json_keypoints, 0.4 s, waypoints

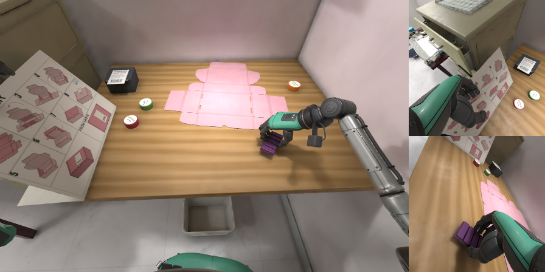R 528 -159 41, 7 -3 -100, 41 91 0, 39, tips 15 19 125, 21 74 126, 4 74 125, -13 70 122, -28 70 109. L 405 504 327, 26 -37 -89, -24 -92 31, 40, tips 15 -19 124, 21 -75 125, 4 -74 125, -12 -75 121, -28 -77 109. Base. Head 8 45. Camera 118 13 528, 63 10 -77, 15 -99 -1
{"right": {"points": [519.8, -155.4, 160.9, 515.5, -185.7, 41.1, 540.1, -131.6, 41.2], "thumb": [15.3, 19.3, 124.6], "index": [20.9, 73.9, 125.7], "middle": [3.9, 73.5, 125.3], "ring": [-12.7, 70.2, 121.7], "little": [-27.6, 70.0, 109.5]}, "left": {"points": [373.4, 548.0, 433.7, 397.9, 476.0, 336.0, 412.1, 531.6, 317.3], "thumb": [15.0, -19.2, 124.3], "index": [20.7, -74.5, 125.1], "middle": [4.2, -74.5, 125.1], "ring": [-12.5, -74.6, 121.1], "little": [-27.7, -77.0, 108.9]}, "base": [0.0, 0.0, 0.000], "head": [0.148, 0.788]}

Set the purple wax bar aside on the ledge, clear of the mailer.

{"right": {"points": [565.2, -224.8, 164.9, 559.3, -247.4, 45.1, 584.7, -211.6, 45.2], "thumb": [15.2, 31.0, 122.6], "index": [20.9, 66.3, 124.7], "middle": [3.9, 68.1, 124.1], "ring": [-12.7, 68.0, 121.4], "little": [-27.6, 68.2, 109.5]}, "left": {"points": [417.2, 452.6, 405.9, 421.7, 392.6, 297.8, 453.3, 443.0, 288.0], "thumb": [15.2, -19.2, 124.3], "middle": [3.9, -74.8, 125.3], "little": [-27.9, -76.8, 109.6]}, "base": [0.1, 0.0, 0.000], "head": [0.146, 0.787]}
